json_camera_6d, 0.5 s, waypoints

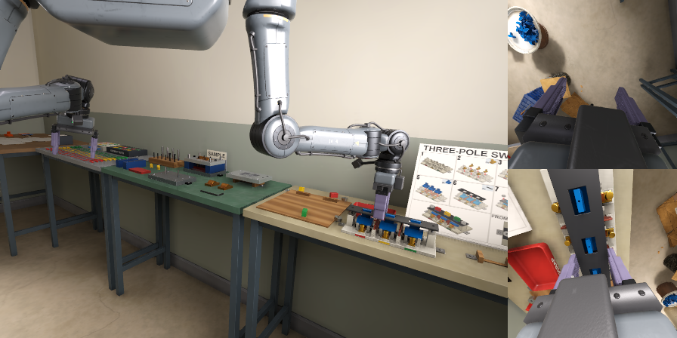R 376 127 782, -5 98 20, -55 14 -82, 55. L -598 -56 879, -26 92 29, 89 11 44, 94. Base. Camera 334, 5 -98 -21
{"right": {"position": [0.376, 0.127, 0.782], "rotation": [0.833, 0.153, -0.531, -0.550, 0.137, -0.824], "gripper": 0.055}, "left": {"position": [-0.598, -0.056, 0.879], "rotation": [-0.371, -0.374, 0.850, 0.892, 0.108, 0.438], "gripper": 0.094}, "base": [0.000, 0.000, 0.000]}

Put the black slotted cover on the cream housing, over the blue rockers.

{"right": {"position": [0.376, 0.127, 0.783], "rotation": [0.829, 0.154, -0.538, -0.557, 0.135, -0.820], "gripper": 0.045}, "left": {"position": [-0.598, -0.056, 0.879], "rotation": [-0.371, -0.374, 0.850, 0.893, 0.108, 0.438], "gripper": 0.094}, "base": [0.000, 0.000, 0.000]}
